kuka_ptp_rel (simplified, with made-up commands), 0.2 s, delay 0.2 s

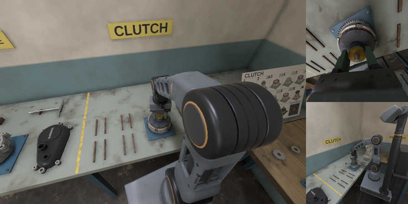R joints 10 -3 128 -1 54 -166, 373 -56 108, 1 -1 -100, -40 -92 1, 43. Torso joints 382. Base. Head -23 46. Camera 14 135 611, 64 -28 -72, -39 -92 0

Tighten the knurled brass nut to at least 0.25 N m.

PTP_REL {A1 0.04, A2 0.13, A3 -0.13, A4 0.08, A5 0.20, A6 23.61}
GRIP(33.4)
